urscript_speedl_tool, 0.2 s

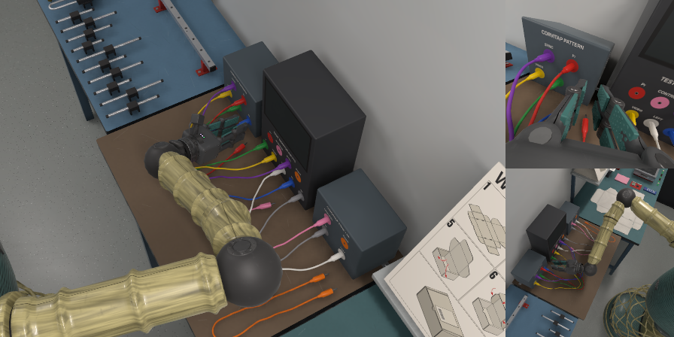R -43 1250 953, 71 31 64, 67 0 -74, 22. Camera 1333, 0 83 55, 100 0 0

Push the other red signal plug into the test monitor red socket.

speedl(in_tool([-0.124, 0.046, 0.005, 0.14, 0.00, -0.04]), a=5)
rq_move(205)
